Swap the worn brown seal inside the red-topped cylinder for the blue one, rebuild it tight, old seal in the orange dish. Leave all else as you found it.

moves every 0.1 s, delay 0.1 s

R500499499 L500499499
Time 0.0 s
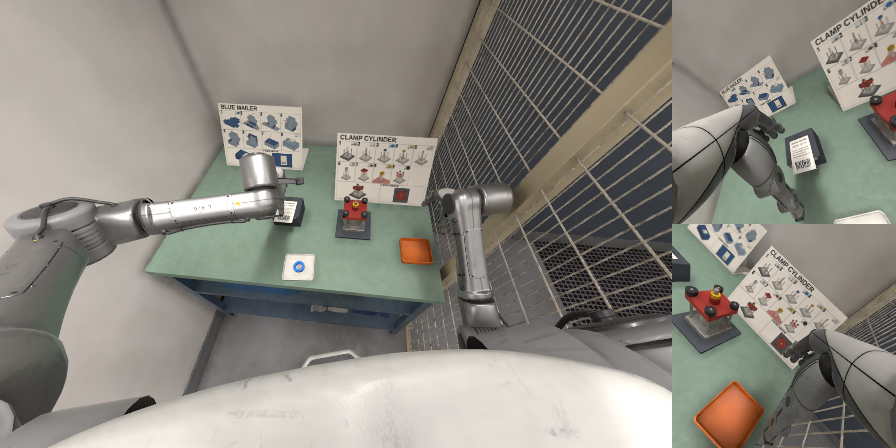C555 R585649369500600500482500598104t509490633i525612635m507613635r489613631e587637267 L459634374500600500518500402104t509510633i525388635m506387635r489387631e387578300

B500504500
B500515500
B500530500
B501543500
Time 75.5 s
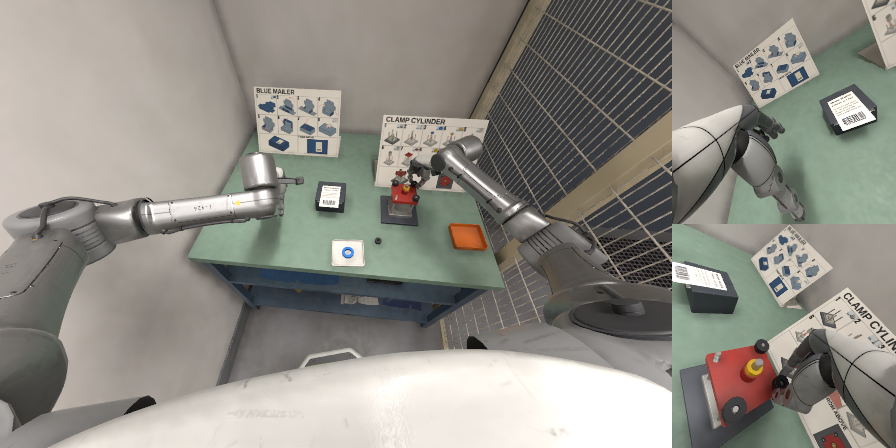C555 R578651411502600500439501579008t516534634i517570635m507548571r490544562e617599307 L458633374500600500518500402104t509510633i525388635m506387635r489387631e387578300

R499498499499468502500t500499500i500501500m500500502r500499502
R498498499499483501500
R498498498500494501500i500501500
Rt500500499
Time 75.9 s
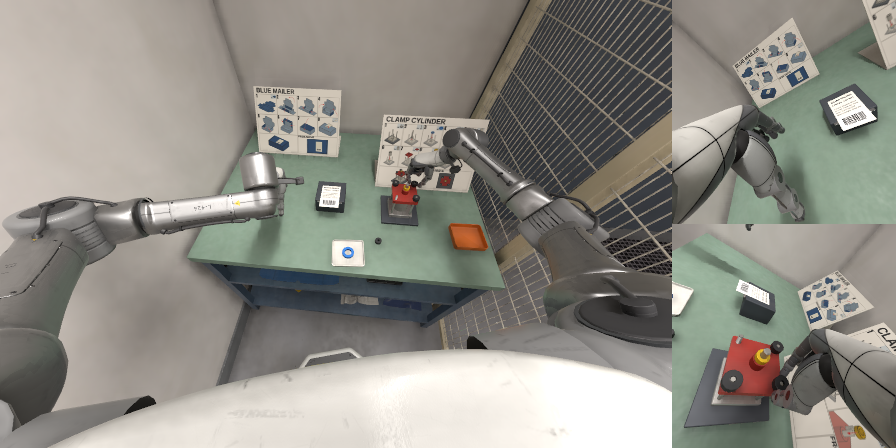C555 R578650411500600500414501550012t515532635i517571636m507547572r490543564e616591315 L459633373500600500518500402104t509510633i525388635m506387635r489387631e387578299

Rt500498500i500503500
R499498499t499496500i500503500
Rm500500502r500500501
R499499499500502500500i499500500m500500504r500500504
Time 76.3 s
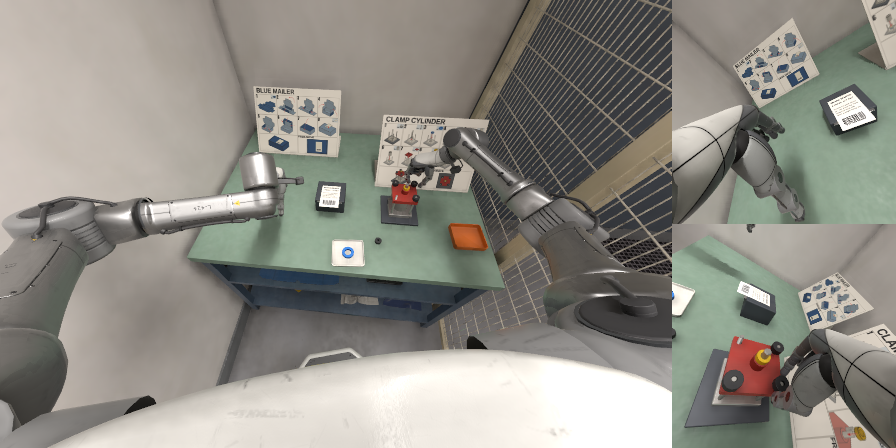C555 R577650411500600500413500550016t515529634i517575636m507548572r490543564e616591315 L458633374500600500518500402104t509510633i525388635m506387635r489387631e387578300

R500499499500513500500t500499500m500500506r500500505
R500499498500525499500t500499500i500499500m500500502r500500505
R499499497500539499500m499500502e505520479
R498498498501549500500m499500502
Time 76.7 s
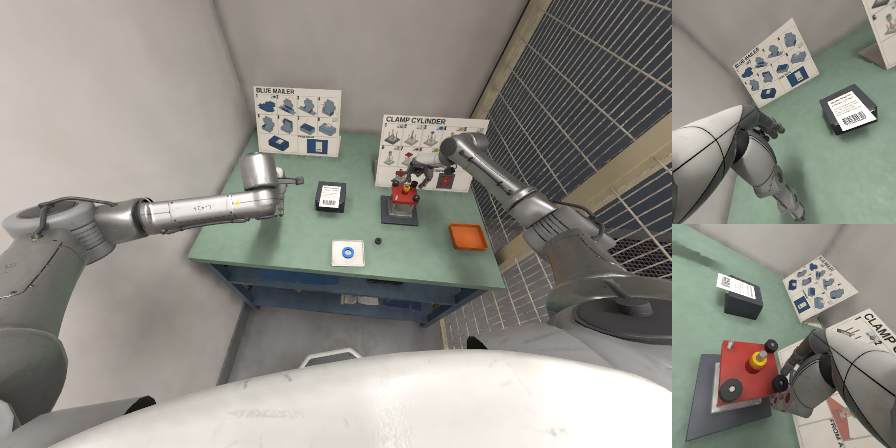C555 R578650411501600499429501570017t515528634i516575636m507547577r490543570e618593311 L459633373500600500518500402104t509510633i525388635m506387635r489387631e387578300

R497498499501554500500
R497498500501556500500m500500502r500500501
R498499500502557499500
R499499500501558498500t500502500i499497500
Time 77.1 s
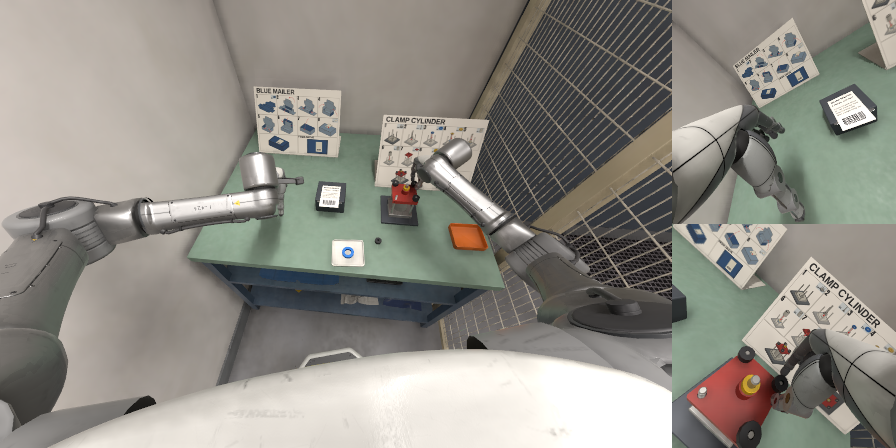C555 R578650411499600499500501600017t515527634i517574636m507547580r490543571e613606304 L458633374500600500518500402104t509510633i525388635m506387635r489387631e387578300

R499499499501557498500t501505500i500494500
R498498499500555498500t501505500i500494500
R498499499500546498500t501505500i500495500
R498498499500532498500t500503499i500495499
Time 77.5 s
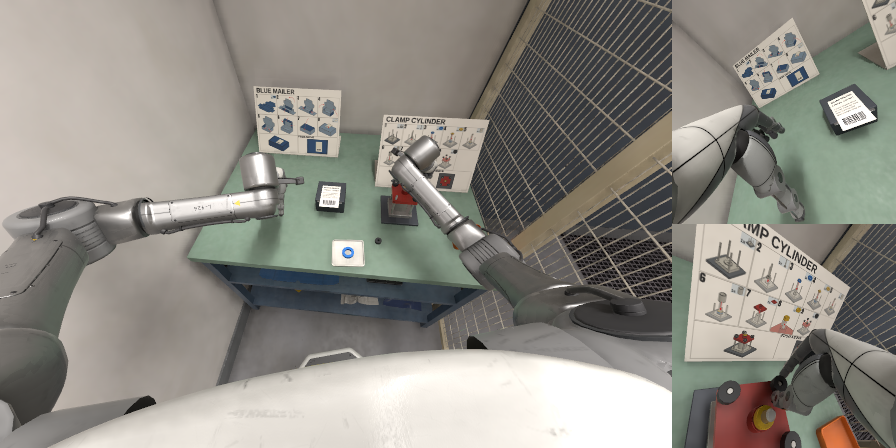C555 R578650411498600500572501569012t515531635i516570636m507547580r490543571e593615309 L459633374500600500518500402104t509510633i525388635m506387635r489387631e387578300

R499499498499507498500t501510497i502489496m500500498r500501497
R500499498499483499500t501516495i503483494m500500496r500500497
R500499498500462499500t501513496i502485495r500500497e537498484
R500498498500449500500t501514496i502484495m500500497r500500497
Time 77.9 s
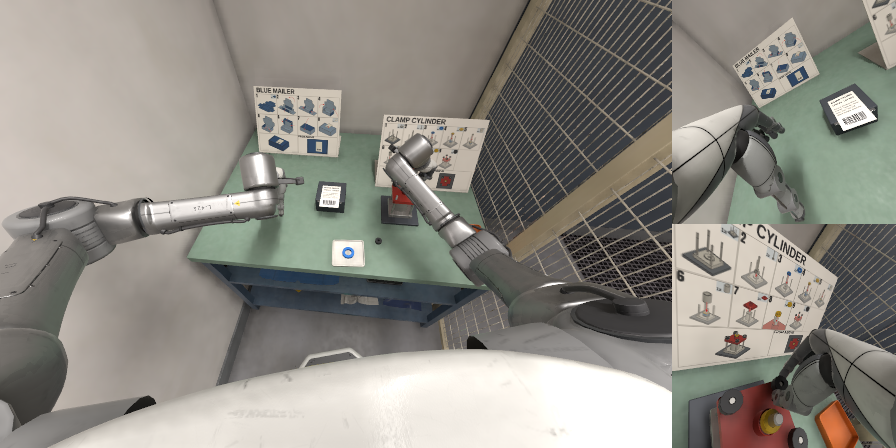C555 R578650411500600500572501570009t516533634i517569635m507547577r490544569e588615311 L459633373500600500518500402104t509510633i525388635m506387635r489387631e388578299

R500498498500444500500t501515496i503483495m500500497r500500497
R500499498500443501500t501515496m500500497r500500497
R499499498500443501500t501515495m500500497r500500497
R499499498500442502500t501514495m500500497r500501497
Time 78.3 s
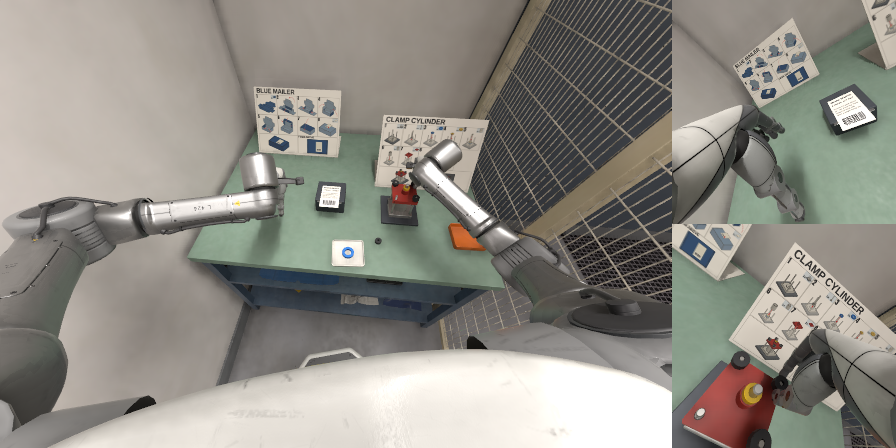C555 R578651411502600499499501600009t516533634i518569636m507547573r490544565e608610304 L459633374500600500518500402104t509510633i525388635m506387635r489387631e387578300

R500499498499443502500t501514496i502482494m500500497r500501497
R500499498499447502500t500511497i501486496
R500498498500456502500t500504499i500495499m500500501r500500501
R500498498500467502500t500501500i501500500m500500502r500499502
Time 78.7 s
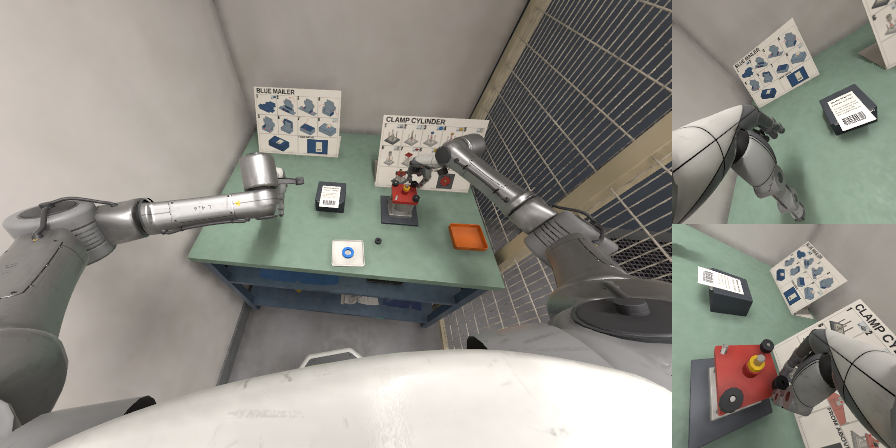C555 R578650411502600500428501569009t516533634i517569636m507547570r490545562e619594310 L458634374500600500518500402104t509510633i525388635m506387635r489387631e387578300

R500498498500491501500t500499500i501501500
R499499498499515501500i501500500
R499499498499536500500t500499500i500501500e499526480
R499498498500550500500t500498500i500502500
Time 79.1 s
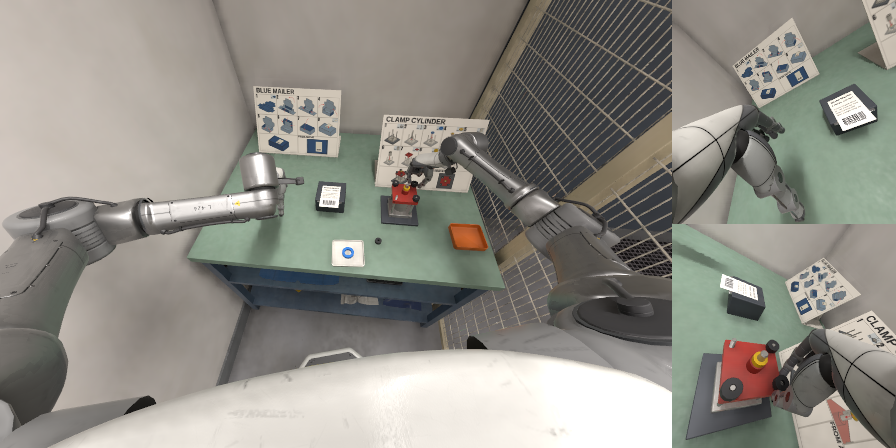C555 R578650411500600499433501574012t515531634i518572636m507547572r490544564e619594309 L459633373500600500518500402104t509510633i525388635m506387635r489387631e387578300

R498498499501556500500i500502500e480542480
R498498500502557499500i500501499
R498499500501557499500t500499500m500500501r500500501
R498498500501558499500t500500501i499498500m500500508r500500508
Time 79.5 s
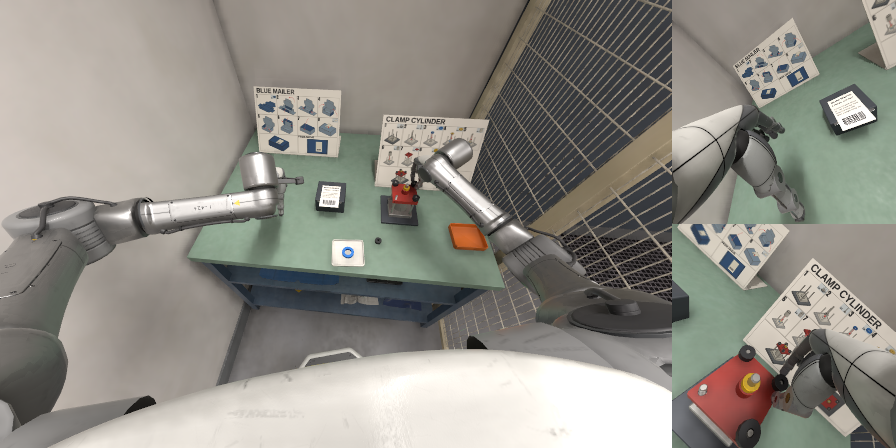C555 R578650411499600499498501600015t515530634i518574635m507547572r490544564e612607304 L458633374500600500518500402104t509510633i525388635m506387635r489387631e387578300

R498499500501558498500t501503500i499497500
R498499499500556498500t501504500i499496500
R498498499500547498500t501504500i500495500
R498498499500534497500t500499500i500495500
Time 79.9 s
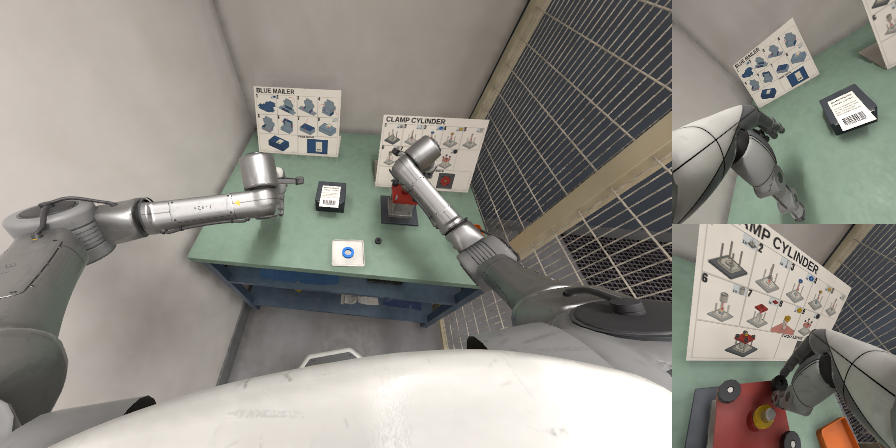C555 R578650411498600500571502570011t515531634i516571636m507547580r490544571e592616308 L459633374500600500518500402104t509510633i525388635m506387635r489387631e387577300

R499499499499509498500t500505498i500495498r500500499e490495510
R499499499499485499500t501512496i501489496m500500497r500500497
R501499498500464499500t502517495i503484494
R501498498500450500500t501515496m500500496r500500497
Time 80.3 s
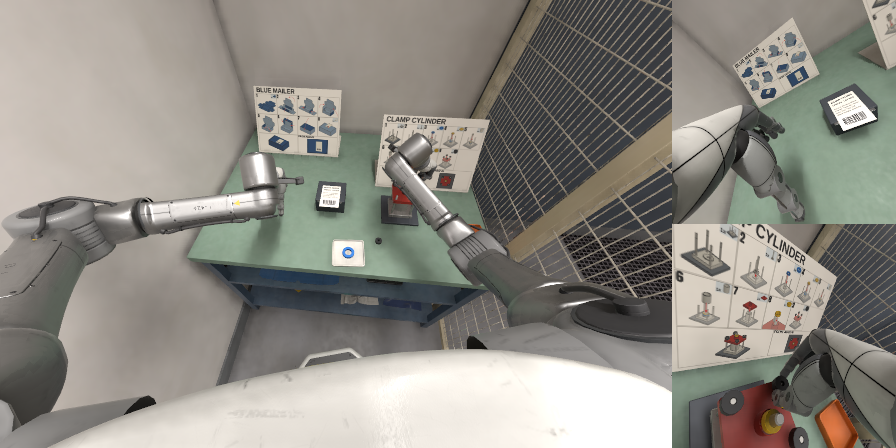C555 R578650411500600499573501569010t516533633i516570635m507547578r490544569e587615311 L459633373500600500518500402104t509510633i525388635m506387635r489387631e388577299

R500498498500444500500t501515496m500500497r500500497e551487482
R500498498500443501500t501515496m500500497r500500497
R500498498500443502500t501515496m500500497r500500497
R499498498500443502500t501514496m500500497r500500497
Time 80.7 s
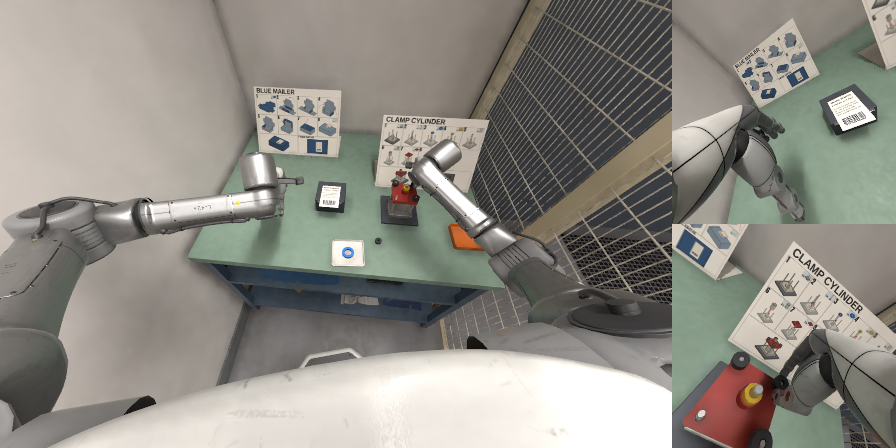C555 R577650411501600499501501600009t516534633i517570635m507548574r490544566e606611304 L459633374500600500518500402104t509510633i525388635m506387635r489387631e387578300

R500498499500444502500t501514496i502484495m500500497r500501497
R501499499500446502500t501512496i502486496
R500498499500454502500t500505499i501494499m499500500r500500501
R499498499500466502500t500499500i500501500m500500502r500499502
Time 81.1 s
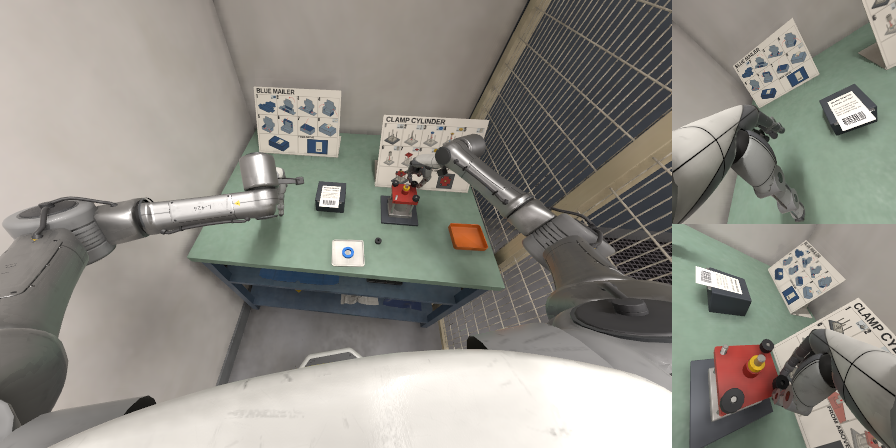C555 R578650411501600500429501570009t516534633i517570635m507548571r490545562e619595309 L458633374500600500518500402104t509510633i525388635m506387635r489387631e387578300

R499498499500489501500
R499498499500512501500i500501500
R500498498500533500500t500499500i500501500
R499498498500547500500i500501500e500525479
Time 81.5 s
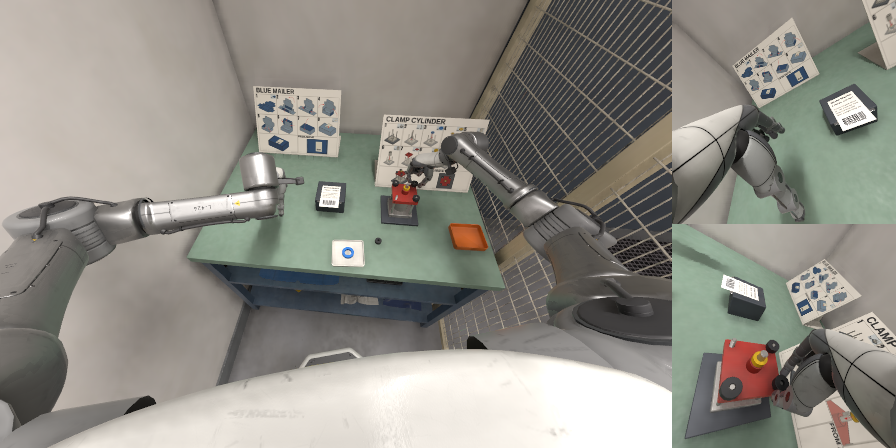C555 R578650411500600499426501567012t516532634i517572635m507548573r490544564e618592312 L459633373500600500518500402104t509510633i525388635m506387635r489387631e387578299

R497498498501554500500
R497498499501556500500
R498499500501557499500
R499499501501557499500t500499501i500501500m499499507r500500505
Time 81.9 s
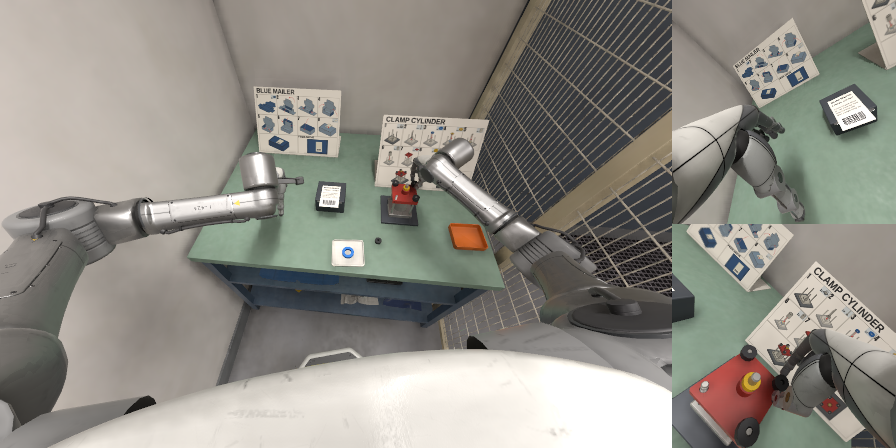C555 R578650411499600499494501600013t515531634i517574635m507548573r490544564e615604304 L458633374500600500518500402104t509510633i525388635m506387635r489387631e387578300

R498499500501558498500t500502500r500500507
R498498499500557498500t500501500
R498498499500549498500t500505499i500495499m500501501r500500502
R498498499500537498500t501510498i501489498m500501497r500500497
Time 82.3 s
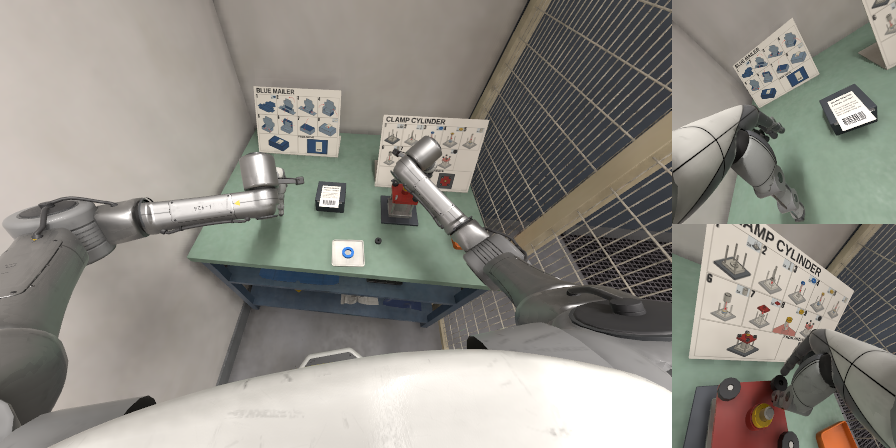C555 R578650411498600500569502572013t515531634i517575635m506546579r490544571e595614308 L459633374500600500518500402104t509510633i525388635m506387635r489387631e387578300

R499499499500515498500t501516495i502484496m500500496
R500499499500490498500t501515495r500500497
R501499499499467499500t501515495i502486496m500500497r500500497e531498487
R501499499499452500500t501515496m500500497r500500497
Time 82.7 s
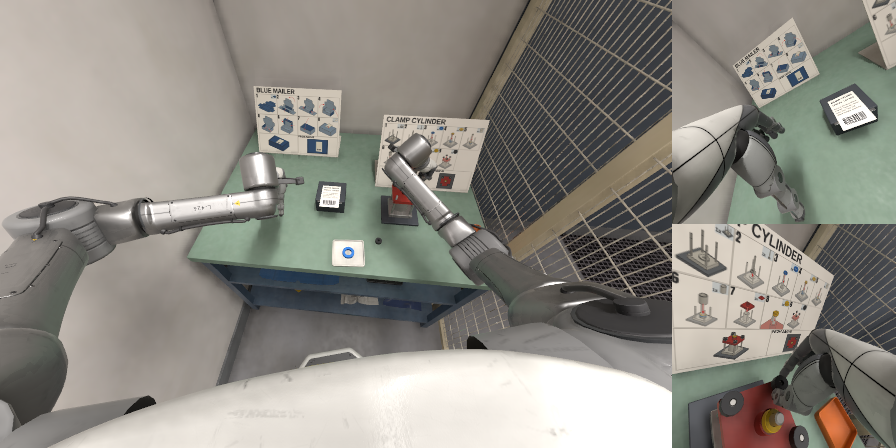C555 R578650411500600500575500566008t516534633i517570635m507547576r490544567e588615311 L459633373500600500518500402104t509510633i525388635m506387635r489387631e388578300

R500499499500445500500t501515496m500500497r500500497
R500499499500443501500t501515496m500500497r500501497e550480486
R499499498500442501500t501515495m500500497r500501497
R499499498500443502500t501515495m500500497
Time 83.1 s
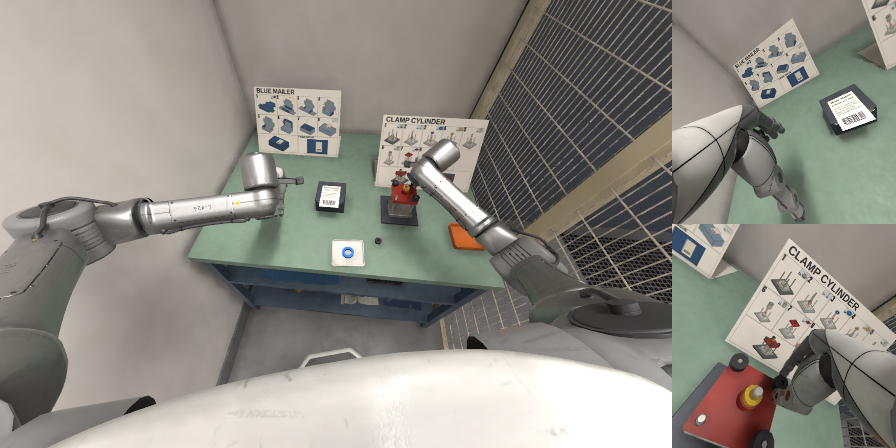C555 R578650411502600499505501600008t516534634i517570635m507547571r490544563e607610305 L459633374500600500518500402104t509510633i525388635m506387635r489387631e387578300

R500499499500444502500t501514496m500501497r499501498
R500499499499445502500t501513496
R499499499500452502500t500506498i500493498m500500501
R499499499500462502500t500500499i500501500r501499501
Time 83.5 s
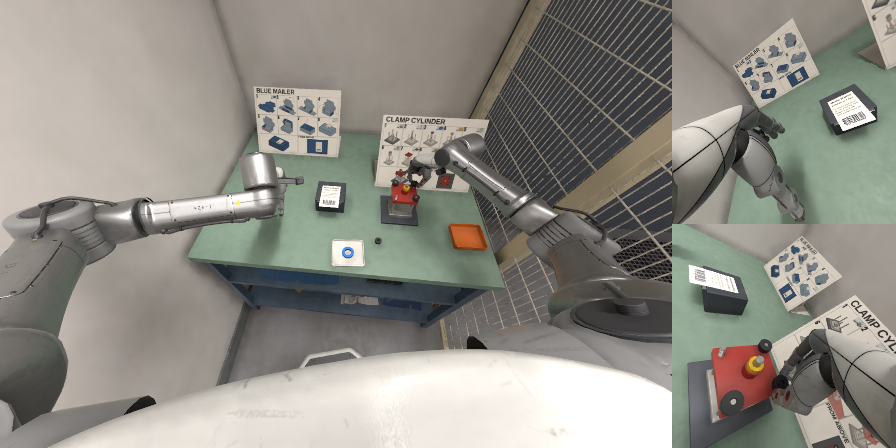C555 R578650412502600500431502573009t516534633i517570635m507548568r489545561e620594309 L458633374500600500518500402104t509510633i525388635m506387635r489387631e387578300

R499498499500476502500t500499500
R499498498500489501500
R499498498i500501500
Rt500501500
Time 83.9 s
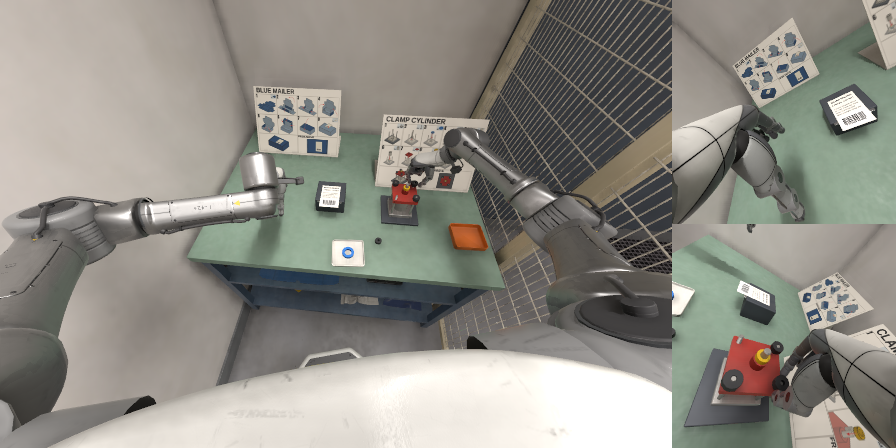C555 R578650411500600501413500550012t516532634i517572635m507547570r490544562e617589315 L459633373500600500518500402104t509510633i525388635m506387635r489387631e387577300

Rt500500499
R499498499499507500500t500499500
R499499499499518500500t500499500
R499499498500532500500t500501500i500499500
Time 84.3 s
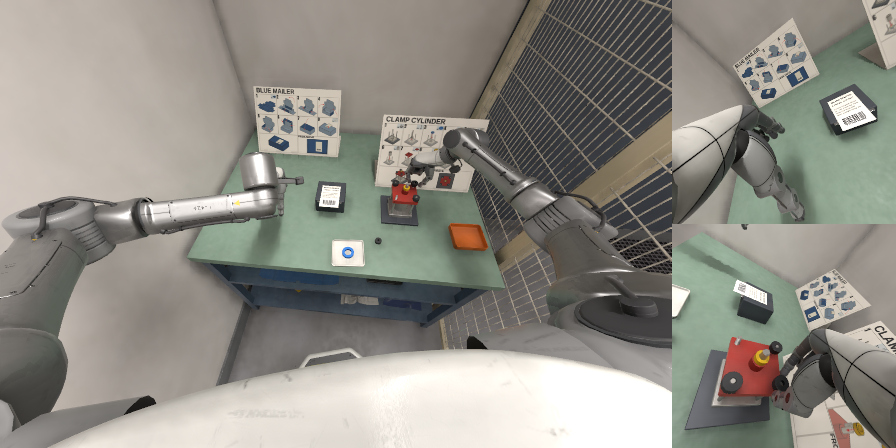C555 R578650411500600499417501556013t515531633i517573635m507547570r490544562e618589315 L459633373500600500518500402104t509510633i525388635m506387635r489387631e387577300

R499499497501544500500t500498500m500499503r500500503e504523478
R498498498501550500500m500499505r500499505
R497499499501553499500
R497499500501555499500i500499500
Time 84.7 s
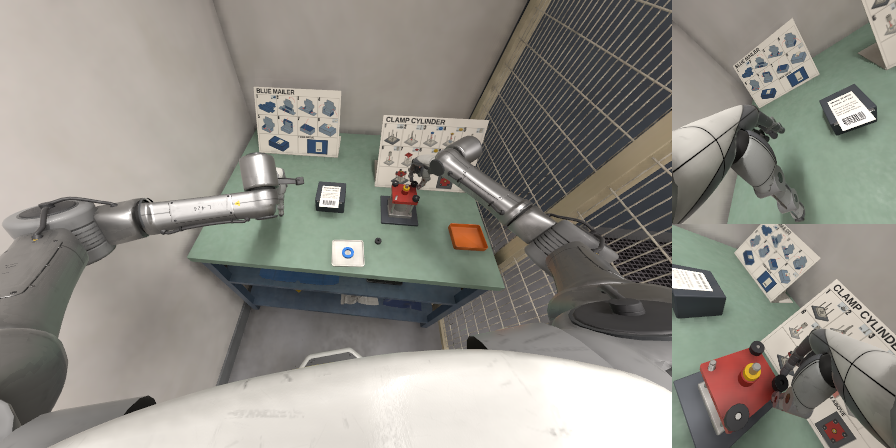C555 R578650411499600498476502597014t515529633i517573635m507546574r490543566e617601305 L458633374500600500518500402104t509510633i525388635m506387635r489387631e387578300

R498499500502556499500t500499500
R499499499501556498500t500501501i499499501m500501506r499500505
R499499499500556498500t500502501i499497501
R498499499500550498500t501503501i500496500r500500503
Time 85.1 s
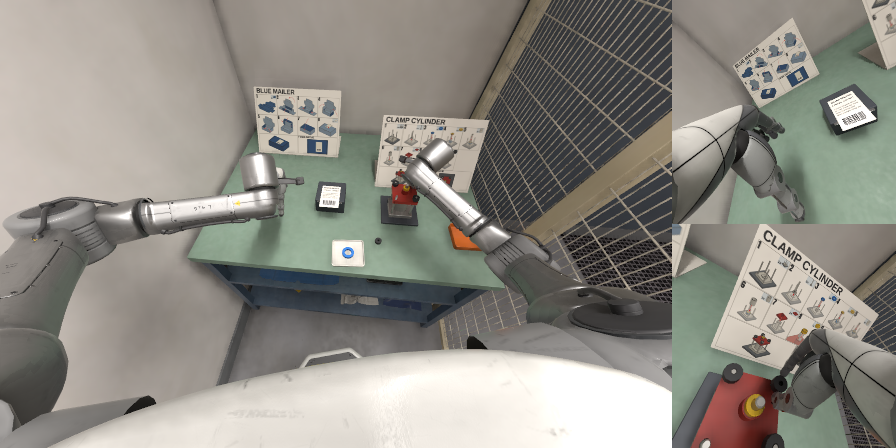C555 R578650411498600500546501589014t515529634i516573636m507546578r489543570e605611306 L459634374500600500518500402104t509510633i525388635m506387635r489387631e387578300

R498499499500539498500t501504500i500495499
Rt500504499i500494499
R499499498500495498500t501510497i502488497m500500497r500501497
R500499497500472499500t501516495i503482494r500500497e527497490
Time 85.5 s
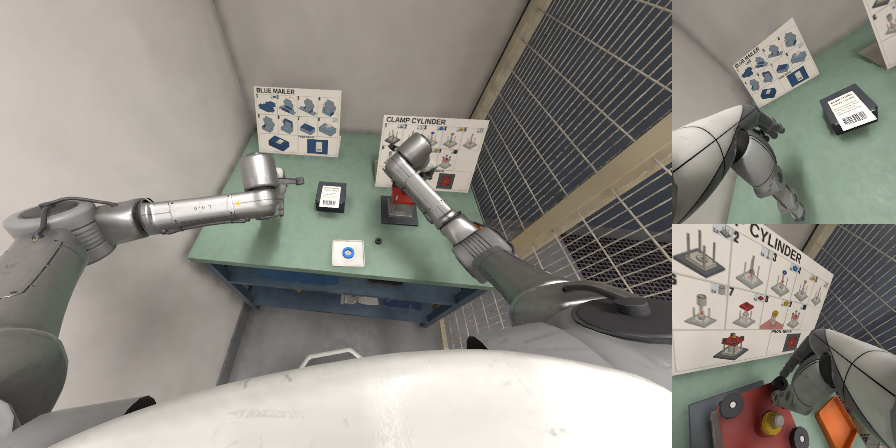C555 R578650411499600500579500562011t515531634i516570636m507547580r489543571e589613312 L459634373500600500518500402104t509510633i525388635m506387635r489387631e388578299

R500499497499456500500t501516495i503482494m500500496r500500497
R500499498499448500500t501516495i503481494m500500497r500500497
R500499498500445500500t501515495i503482494m500500497r500500497
R499499498500444501500t501516495m500500497r500500497e545471493
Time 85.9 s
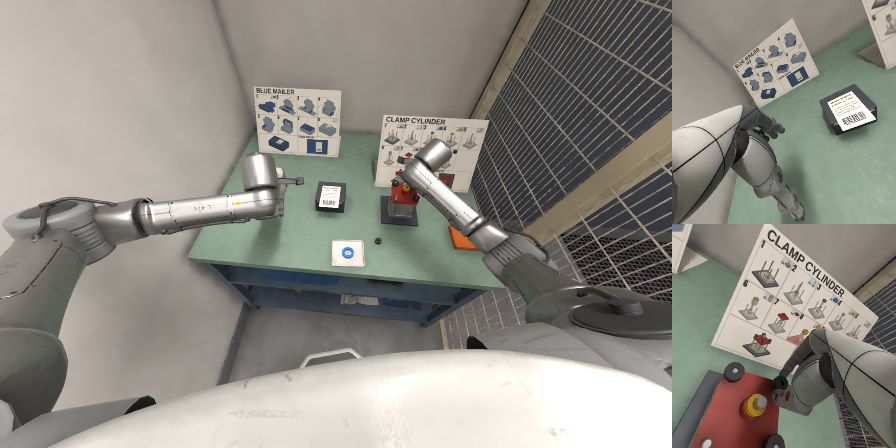C555 R577650411501600499526501597009t516533634i517569636m507547575r489544566e604611306 L459633374500600500518500402104t509510633i525388635m506387635r489387631e387578300

R500499498500444502500t501516496m500500497r500501497
R500499498500445502500t501515496m500500497r500501497
R500499498499446502500t501515495m500500497r500501497
R500499498499452502500t501509498i501490498m500500499r500500499
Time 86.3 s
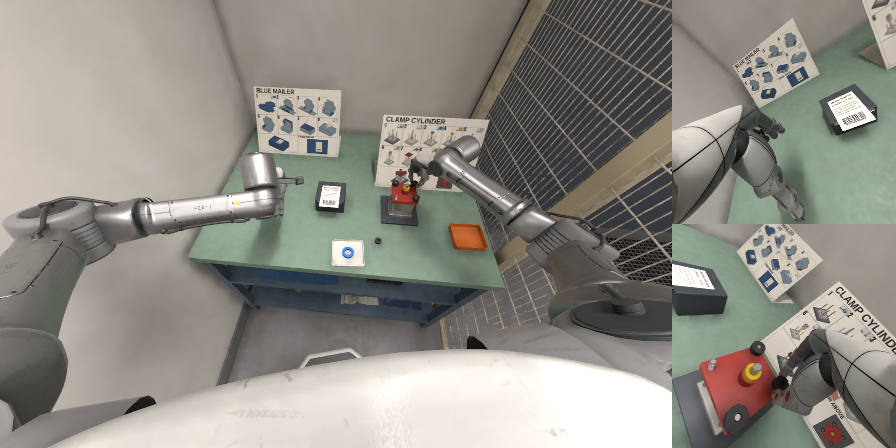C555 R577650411502600500448501585009t516533634i517569635m507547571r489545563e620596307 L458633374500600500518500402104t509510633i525388635m506387635r489387631e387578300

R500499498500461502500t500501500i500499500m500500502r500499502
R500498498500479501500t500499500i500501500
R500498499500503501500
R499499498499525500500t500499500i500500499e501517487
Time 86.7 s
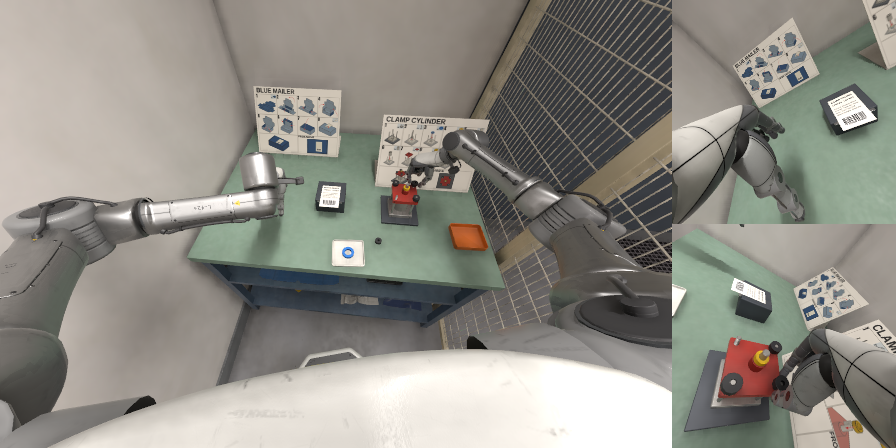C555 R578650411501600500417500556011t515532634i517571636m507547573r489544564e619587314 L459633373500600500518500402104t509510633i525388635m506387635r489387631e387578299

R499499498500541500500t500499500e498531478
R498498498501550500500t499497500i500502500
R498498499501554500500i500502500
R498499499501555499500
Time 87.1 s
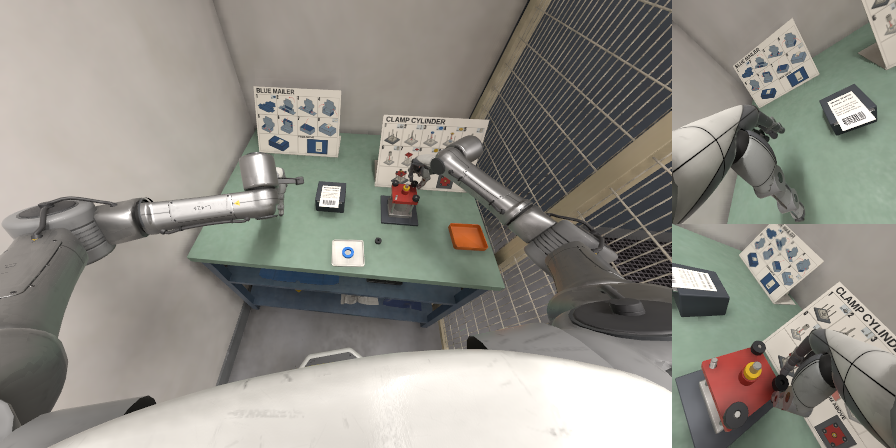C555 R578650411500600499464501593015t515529634i517573636m507547573r489544564e620597306 L458633374500600500518500402104t509510633i525388635m506387635r489387631e387578300

R498499500501555499500
R498499500501555499500t500503500i499497500m500500507r500500507
R498498500501556498500t501505500i500495500
R498499499500552498500i500495500
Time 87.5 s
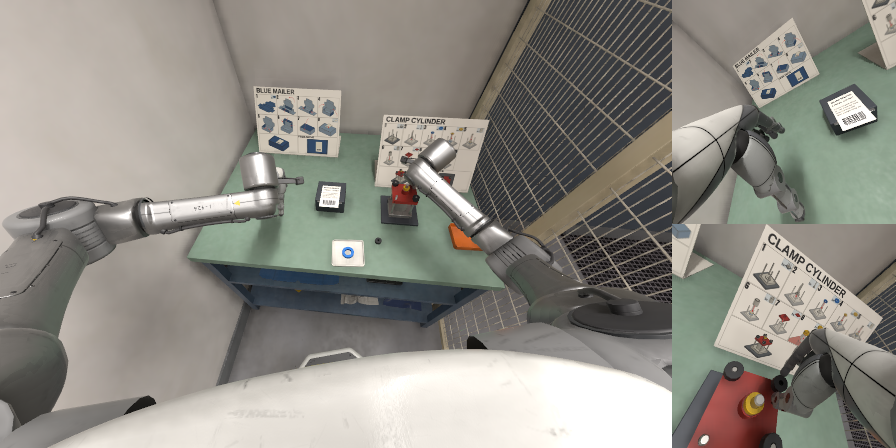C555 R578650411498600500542501591014t515530634i516573636m507547577r489543568e605611305 L459633374500600500518500402104t509510633i525388635m506387635r489387631e387578300

R498499499500541498500t500499500r500500502
R498499499499523498500t500505498i500494498r500499500
R499499498499499498500t501512496i501488496m500500497r500500497
R500499498500477499500t501517495i502484494
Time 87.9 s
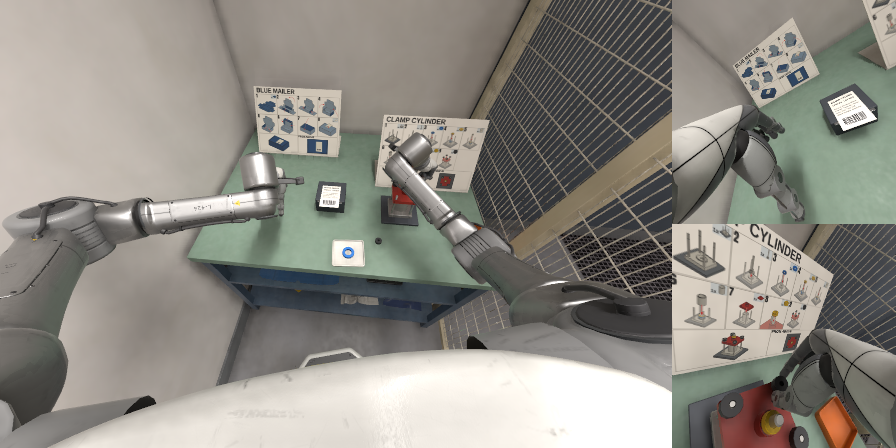C555 R578650411499600500579501561011t516532634i516570635m507547580r489543571e589614312 L459633373500600500518500402104t509510633i525388635m506387635r489387631e388578299

R500498498500459500500t501515496i503484495m500500497r500500497e539495484
R500498498500449500500t501514496m500500497r500500497
R500498498500445500500t501514496m500500497r500500497
R499498498500444501500t500514496i502484495m500500497r500500497
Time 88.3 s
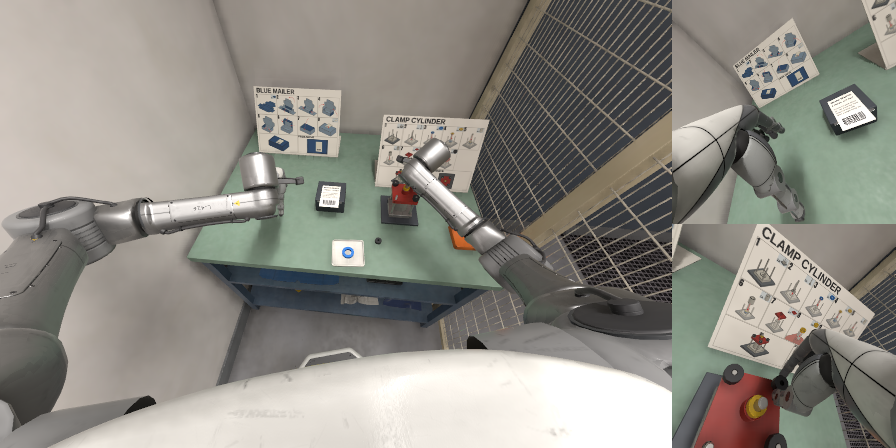C555 R577650411501600499530500595009t516533633i517570635m507548575r489544566e602612306 L459633374500600500518500402104t509510633i525388635m506387635r489387631e387578300

R499498498500444501500t501514496m500500497r500501497
R499498498500445502500t500514496m500500497r500501497
R500498498499446502500t501514496m500500497r500501497
R501498498499450502500t501514496m500500497r500501498
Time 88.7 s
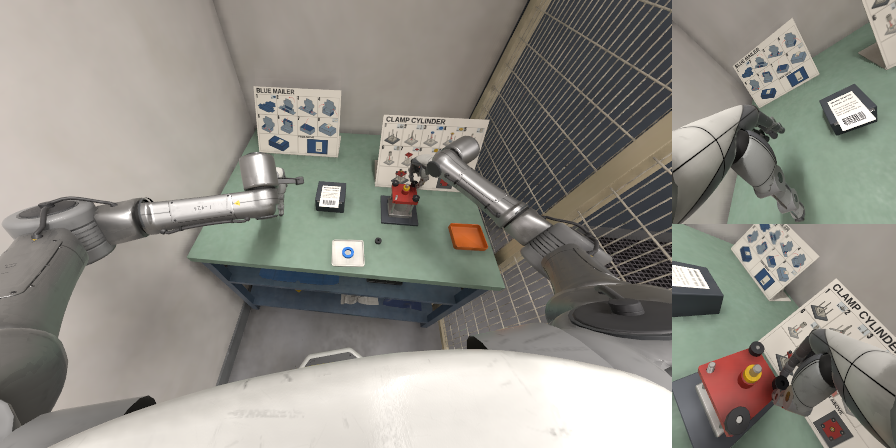C555 R577650411502600499452501588009t516533633i516569635m507548571r489545562e618599306 L458633374500600500518500402104t509510633i525388635m506387635r489387631e387578300

R500497499500459502500t501514496m500501497
R499497499500471502500t500514496r499502499
R499497498500485501500t500514496
Rt500514496
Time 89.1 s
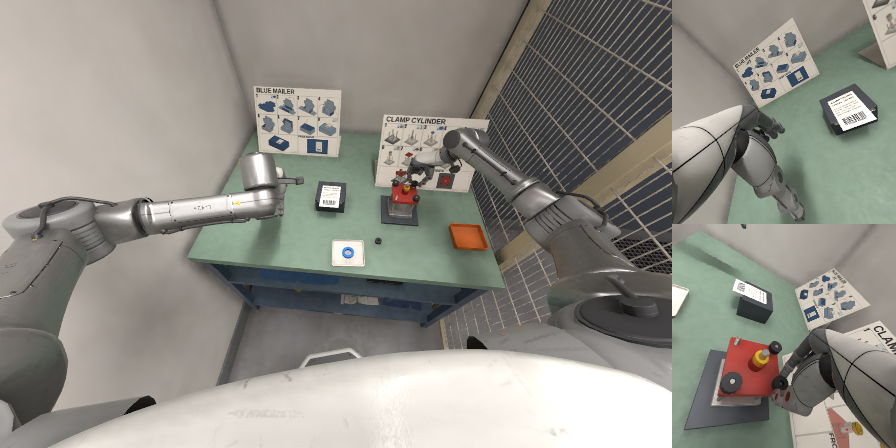C555 R578650411500600500414500551010t516533633i516569635m507549568r489546560e618588314 L459633373500600500518500402104t509510633i525388635m506387635r489387631e387578299

Rt500514496
Rt500514496
R499496499t500514496
R499489499t500514496
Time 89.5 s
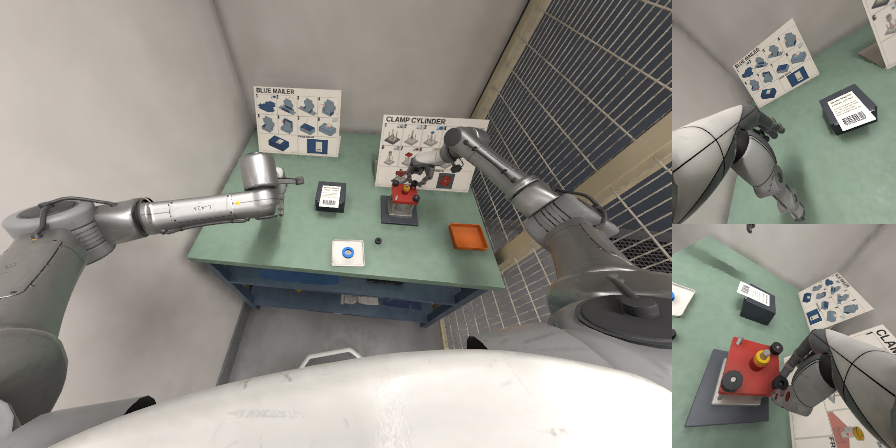C555 R578649411500600500413500550010t516533633i516569635m507549568r488547560e618588315 L459633373500600500518500402104t509510633i525388635m506387635r489387631e387578300

R499482497t500514496
R497477494500502500500t500514496
R494475489500504500500t500514496
R490475481500506500500t500514496
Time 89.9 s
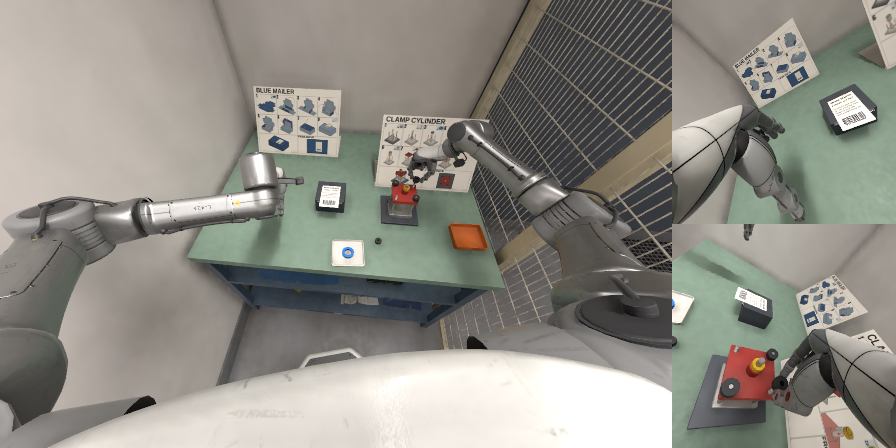C555 R577642410500600500414500552010t516533634i516569635m507549568r488547560e620586314 L459633373500600500518500402104t509510633i525388635m506387635r489387631e387578300

R485478472500509500500t500514496
R481484464500513501500t500514496
R478491458500516501500t500514496
R477499457500518501500t500514496
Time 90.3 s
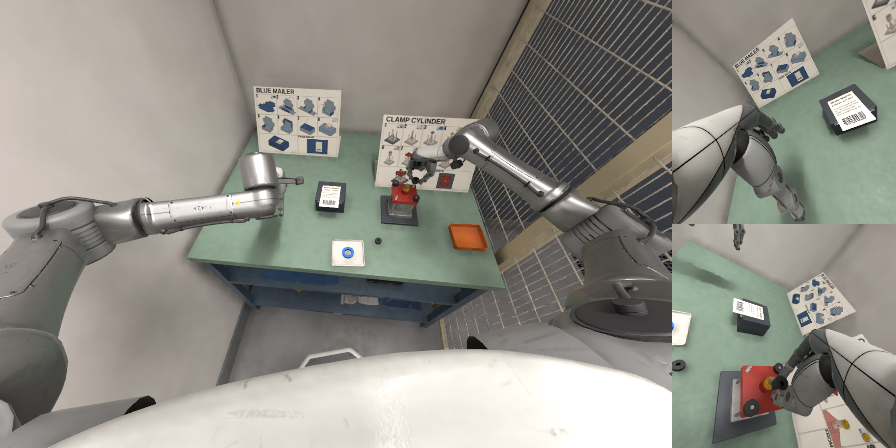C555 R570634395500600500426500567010t516533634i516569635m507549568r488547560e631586302 L458633374500600500518500402104t509510633i525388635m506387635r489387631e387578300

R478506460499518500500t500514496
R480512463499518500500t500515496
R481517466500518500500t500515496
R483522469500518500500t500515496
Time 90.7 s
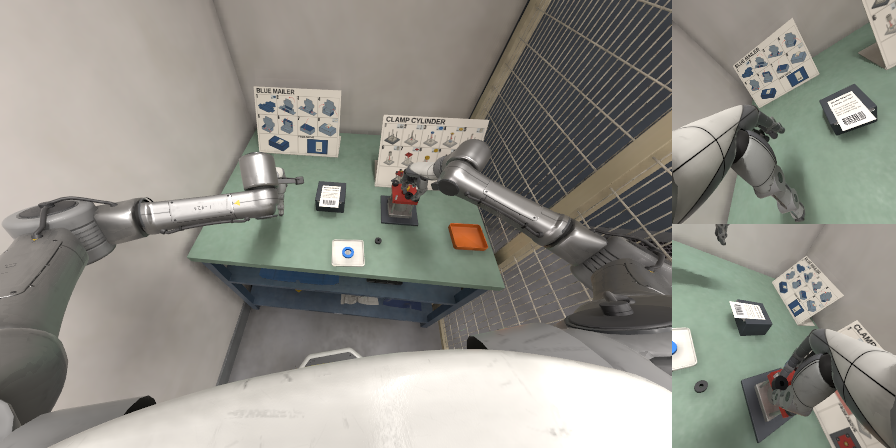C555 R563637382500600500444500583010t516533634i516569635m507549568r488547560e633592294 L458633374500600500518500402104t509510633i525388635m506387635r489387631e387578300

R485526472500518500500t500515495
R486531474500518500500t500515495
R487535477500519500500t499515495
R489541481500518499500t499514496
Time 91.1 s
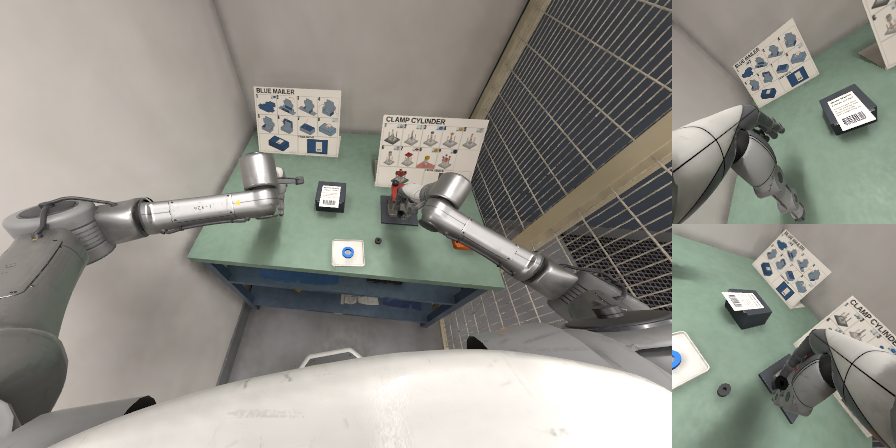C555 R557649370499600500468500595010t516533633i516569635m507549568r488547560e628607283 L459633374500600500518500402104t509510633i525388635m506387635r489387631e387578300

R491546484500517499500t499514496
R494548488500515499500t499515496
R496546492500512499500t499515496
R498538495500508499500t499515495
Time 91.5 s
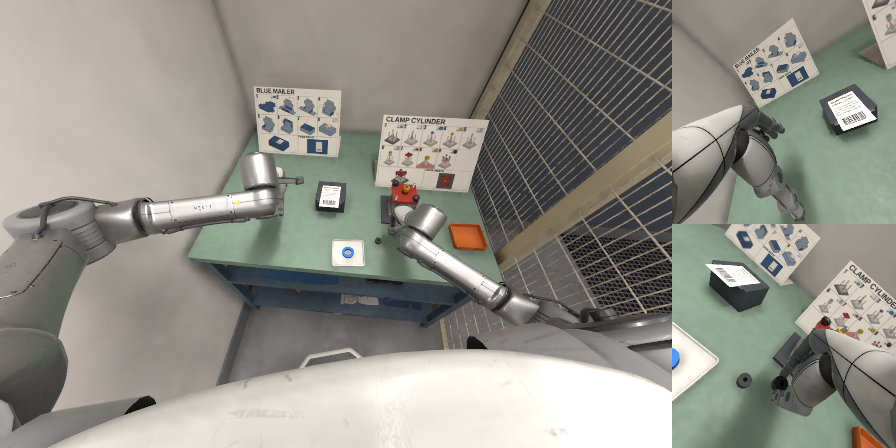C555 R554668365499600500491500600010t516533634i516569635m507549568r488547560e616622273 L459633374500600500518500402104t509510633i525388635m506387635r489387631e387578300

R499528497500505500500t499515495
R499519498t499515495
R500512499t499515496
R500505499t499515496
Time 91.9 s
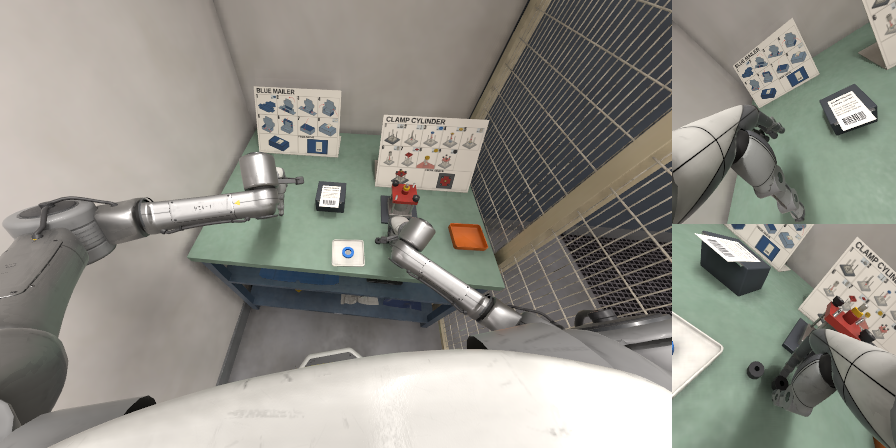C555 R554679364499600499498501600010t516533633i516569635m507549568r488547560e609628268 L459633374500600500518500402104t509510633i525388635m506387635r489387631e387578300

R500501499t499515496
Rt499515495
Rt499515495
Rt499515495
Rt499515496
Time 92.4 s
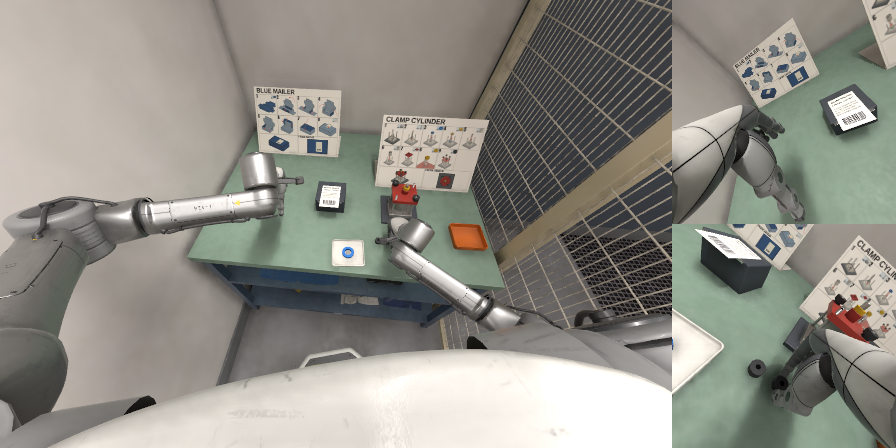C555 R554680364500600500498500600010t516533633i516569635m507549568r488547560e609628268 L459633374500600500518500402104t509510633i525388635m506387635r489387631e387578300

Rt499515496
Rt499515496
Rt499515495
Rt499515495
R501500500t499515495
Rt498515496
Rt498515496
